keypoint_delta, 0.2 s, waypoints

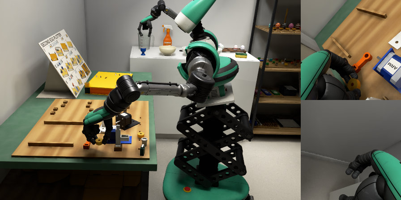R -25 326 1970, 0 100 0, -92 0 38, 40, tips 15 19 125, 23 74 126, 6 74 125, -10 40 66, -22 39 60. L -150 475 804, 0 100 0, 96 0 -26, 17, tips 16 -30 124, 24 -62 125, 6 -62 126, -10 -42 56, -22 -41 51. Base. Camera 1378, 1 38 92, 100 -3 0

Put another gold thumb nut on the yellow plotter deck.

R500499501503501499495501502t500500500i500500500m500500500r500500500l500500499 L500469504486501505514501497t501488496i499506498m500507497r500498499l500499499 B500499500
